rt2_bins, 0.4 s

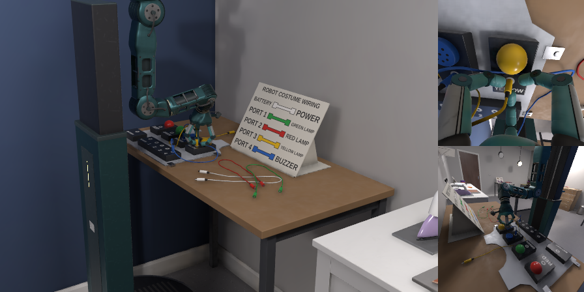R 318 64 39, -12 6 -99, -39 -92 -1, 24, tips 0 -19 136, 20 12 138, -16 9 137. Base. Camera -830 -1921 825, 50 80 -33, 85 -53 0

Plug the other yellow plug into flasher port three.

0 138 134 171 119 116 163 212 128 128 128 124 126 126 128 128 128 128 128 128
